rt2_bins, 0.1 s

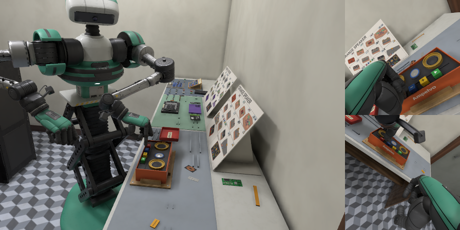R 388 -285 928, 0 0 -100, 77 64 0, 10, tips 18 29 107, 18 64 108, 6 44 74, -10 41 66, -21 39 60. L 481 -7 893, 21 21 -96, -69 -66 -30, 0, tips 21 -44 81, 17 -47 124, 6 -43 74, -10 -40 67, -22 -39 60. Base. Camera 1156 -486 1347, -68 63 -37, 66 75 5

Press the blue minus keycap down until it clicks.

0 128 128 128 128 128 128 229 128 128 128 128 128 128 128 128 128 128 128 128 128 128 128 128 128 125 128 128 128 255 128 128 128 128 127 129 128 128 128 128 128 128 128 128 128 128 128 128
